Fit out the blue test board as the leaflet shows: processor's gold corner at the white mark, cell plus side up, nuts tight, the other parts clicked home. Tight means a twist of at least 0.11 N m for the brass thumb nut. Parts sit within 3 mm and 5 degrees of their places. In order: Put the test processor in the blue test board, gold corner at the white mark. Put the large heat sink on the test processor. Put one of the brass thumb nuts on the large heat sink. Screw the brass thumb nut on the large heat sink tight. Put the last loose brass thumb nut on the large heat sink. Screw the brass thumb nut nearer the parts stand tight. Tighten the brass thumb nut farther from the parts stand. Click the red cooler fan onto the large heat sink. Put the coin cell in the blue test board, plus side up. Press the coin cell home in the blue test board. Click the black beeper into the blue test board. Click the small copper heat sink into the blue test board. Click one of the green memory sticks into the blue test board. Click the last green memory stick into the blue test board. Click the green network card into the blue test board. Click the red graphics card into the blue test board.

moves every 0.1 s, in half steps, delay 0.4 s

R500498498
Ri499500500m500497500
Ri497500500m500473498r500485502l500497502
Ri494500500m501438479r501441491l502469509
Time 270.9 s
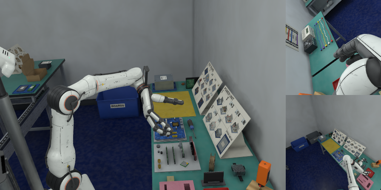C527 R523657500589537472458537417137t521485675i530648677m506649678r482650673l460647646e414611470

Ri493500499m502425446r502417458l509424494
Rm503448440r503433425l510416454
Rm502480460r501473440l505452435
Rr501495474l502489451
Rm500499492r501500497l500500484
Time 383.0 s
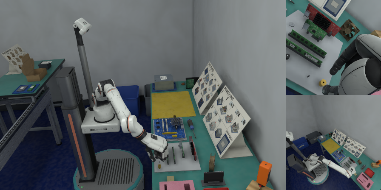C527 R501743528500600500600500498015t521541677i522591678m509562606r486557594l470555585e427671618

R498520502
hold
hold
R498498502
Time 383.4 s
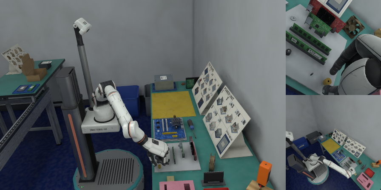C527 R503752528501600500600499499015t521541677i522591678m509562606r486557594l470555585e428672617

hold
Rt500505500i500496500
Rt500506500
Rt500506500i500495500
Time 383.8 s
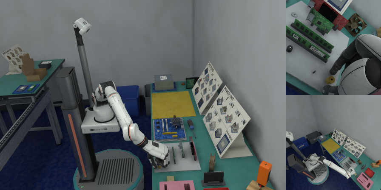C527 R503755528501600500600499499015t521541677i522591678m509562606r486557594l470555585e428673616

Rt500505500i500495500
Rt500501500i501495500
Ri501495500
R500498502t500502499i500499500
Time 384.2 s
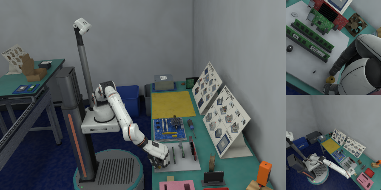C527 R503755528501600499600499499008t521546677i522588678m509562606r486557594l470555585e428673617

Rt500507498i500496498m500500499r500500499l500500499
Rt501512497i501492497m500500496r500500496l500500497
Rt501515496i501489496m500499495l501500496
Rm500500495r500500496l501501496
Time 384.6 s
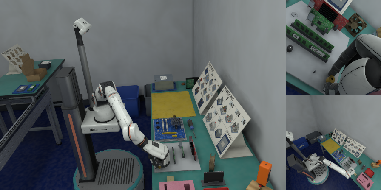C527 R503755528501600499600499499005t521546677i523583679m509562606r486557594l470555585e428673617

Rm500500495r500500496l501501496
Rm500500496r500500496l501501496
Rm500500496r500501496l500501497
Ri502490497m500500496r500501496l500501497
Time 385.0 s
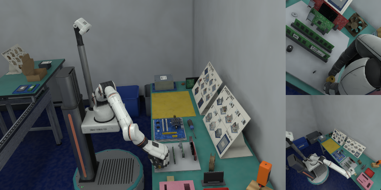C527 R503755528501600500600499499003t521548677i522582678m509562602r486557590l470555581e428673617

R500492502m500500496r500501496l500501497
R500478502m500500496r499501497l500501497
R501462504496500499500m500500496r499502498
R502454510487500497500m500501496r499502498l500501498
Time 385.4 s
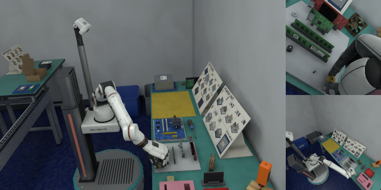C527 R503755528501600500600499499003t521548677i523582678m509562596r486557585l470557577e428673617

R505452522478498494500
R508454539468496495500t502513496i501489496r500502499l500501499
R514456554464494494500
R520460571461494492500
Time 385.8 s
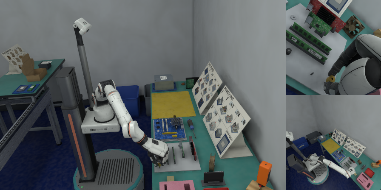C527 R503750528502600497600498499003t521549677i523583678m509563591r486559581l469558573e428671618

R524466581459494492500
R529468594467492497500
R534470607478492501500
R539474612488492503500
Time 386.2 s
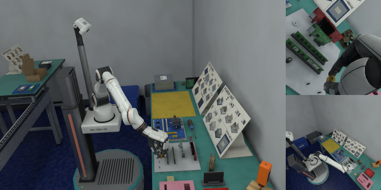C527 R506740536507596474600493503003t522549676i522583678m509563589r486561580l469559572e424654633

R544480617497492503500
R546484617501492504500
R544488617501490506500
R543494615501490506500t500511497
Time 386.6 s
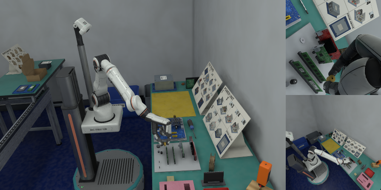C527 R513734556511588453599493510003t523550676i522583678m509563589r486561580l469559572e419640654

R543500613503492505500
R545508611516492507500
R545514605537490510500
R539524588552490513500
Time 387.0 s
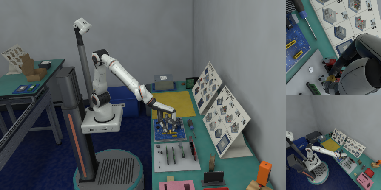C527 R523731581511587452599496516003t523550676i522583678m509563589r486561580l469559572e415636668

R533538569559492516500
R523544542550494512500
R512542516534496505500
R501528504519498502500
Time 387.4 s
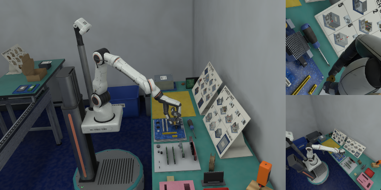C527 R533734606507595468598500522003t523549676i522583678m509563589r486561580l469559572e417636671

R498512500
hold
hold
R494500499t499512497
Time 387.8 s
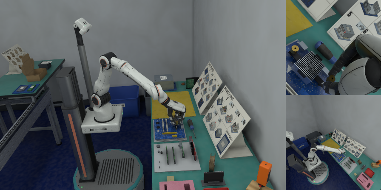C527 R537743615500600498597501526003t523549676i522583678m509563589r486561580l469559572e429641662

R490502502
hold
R496498501
hold
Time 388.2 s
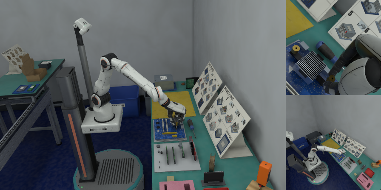C527 R536744615500600499597500526003t523549676i522583678m509563589r486561580l469559572e430642661

R498498500
hold
R497500503
R497502503
R498504502
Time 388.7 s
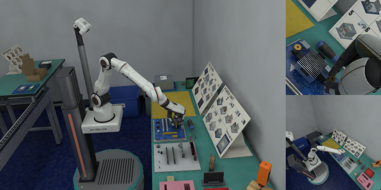C527 R535744615500600499597500526003t522549677i522583678m509563589r486561580l469559572e429642661

R498504500
R498504500
R498504500
R498504500
R498504500
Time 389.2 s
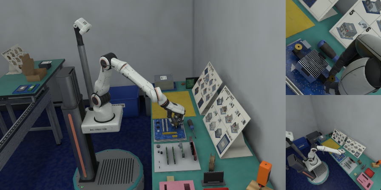C527 R535745616500600499597500526003t522549677i522583678m509563589r486561580l469559572e429642661

R498504500
R498504502
Rt500510497i502490497r499501499
Ri502489497
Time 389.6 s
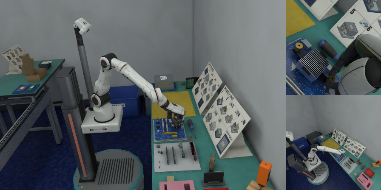C527 R535747616500600499597500526003t522549677i522583678m509563589r486561580l469559572e430642661

R498498500t500512496i502488496
hold
Rm500501500
hold
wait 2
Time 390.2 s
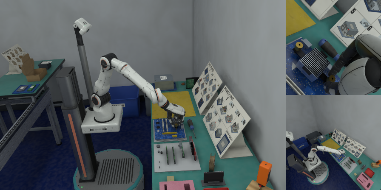C527 R535747616500600499597500526003t522549676i523583678m509564589r485561579l469559572e430642660

Rt501508498i501492498m500500501r500500501l500500501
Rt500498500i500502500m500500503r500499502l500499502
Rt499495500i501505500m500499504r500499503l501499503
Rt495497500i505503500m500499504r500499503l501499503
Rt489501500i510499500m500500503r500500503
Rt486506500i512495500m500500502r500500502l501500502
Rt489507500i510493500m500500502r500500502
Rt497508499i504493499m500500502l501500502
Rt505509499i498491498r500499501
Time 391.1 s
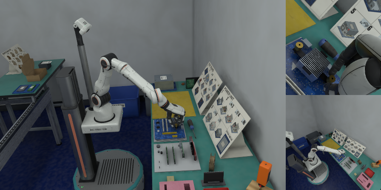C527 R535747616500600499597500526008t520546677i525587678m509563593r485560583l469558575e430642660

Rt509511499i495490498m500500501r500499501
Rt509506500i495493498m500500501
Rt509505500m500500501r500500501
Rt510506499i496495497m500500501
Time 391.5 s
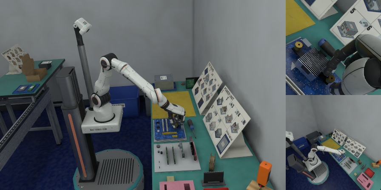C527 R535747615500600499597500526000t506553676i537579677m509563596r486560585l469558577e430642660

Rt511506498i496494497l500500501
Rt511507497i495494497
Rt512508497i495493497m500500501
Rt512509497i495492497
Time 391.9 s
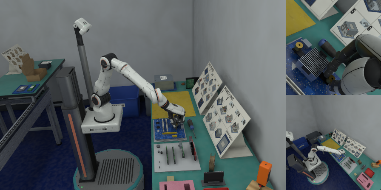C527 R535747616500600499597500526000t509555677i534577678m509563597r486559587l469558578e430642660

Rt511510497i495491497
Rt510511496r500500501
Rt505500500i498501500
Rt504497500i500503500
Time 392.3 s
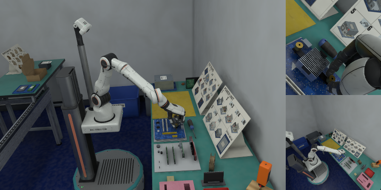C527 R535747616500600499597500526000t514551677i529581678m509563598r486559587l469558579e430642660

Rt502496499i499504499
Rt498497499i502503499
Rt491500500i508501500
Rt486504500i513497500
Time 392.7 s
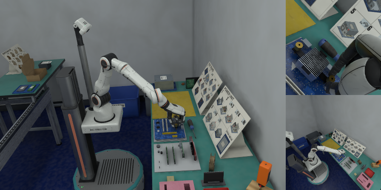C527 R535747616500600499597500526004t521549677i522583678m509563599r486559588l469558579e430642660

Rt486508500i513493500
Rt493508500i507492500
Rt501509500i500492499
R497500505t507510499i495491498
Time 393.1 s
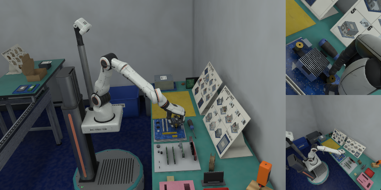C527 R535747616500600499597500526009t519545676i526587678m509564599r486559588l469558579e430642660

Rt509510499i495490497
Rt510506499i496494498
Rt511506499
Rt511506498i496494497
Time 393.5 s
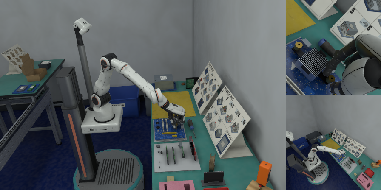C527 R535747615500600499597500526000t507554677i537578678m509564599r486559588l469558579e430642660

Rt511507498i495494497
Rt511507497i494493496
Rt512508497i495492496
Rt511510496i495491496
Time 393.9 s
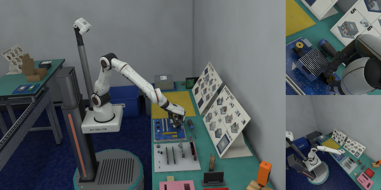C527 R535747616500600499597500526000t509554677i534577678m509564599r486559588l469558579e430642660

Rt510511497i497490497
hold
Rt504498500i499502500
Rt503495500i500505500
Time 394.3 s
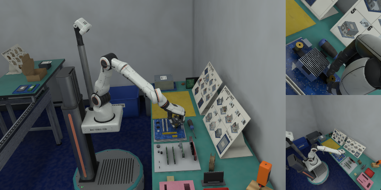C527 R535747616500600499597500526000t516551677i527581678m509564599r486559588l469558579e430642660

Rt500495500
Rt494498500i505502500
Rt487503500i511498500
Rt485507500i513494500
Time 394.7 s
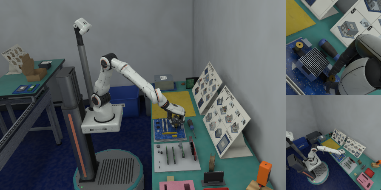C527 R535747616500600499597500526003t521549677i522583678m509564599r486559588l469558579e430642660

Rt490508499i510493499
Rt498508499i503492499
Rt506510499i498491498
Rt509511499i495490498
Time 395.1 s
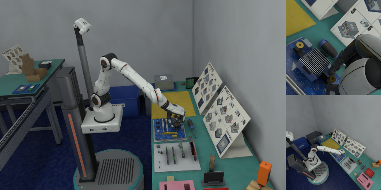C527 R535747616500600499597500526008t516546677i529586678m509564599r486559588l469558579e430642660

Rt509506500i495493498
Rt510505500i496494498
Rt510506499i496494497
R498500500t512506498i496494497
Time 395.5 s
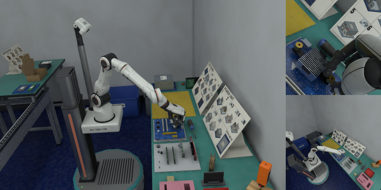C527 R535747616500600499597500526000t508555676i537576677m509564599r486559588l469558579e430642660

Rt513506497i495494496
Rt513507497i494493496
Rt513509497i494492496
Rt512511497i496490497
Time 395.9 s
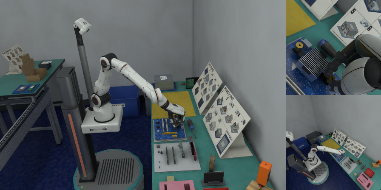C527 R535747616500600499597500526000t509555677i533577678m509564599r486559588l469558579e430642660

hold
Rt503499500i499501500
Rt502496500i500504500
Rt501495500i500504500
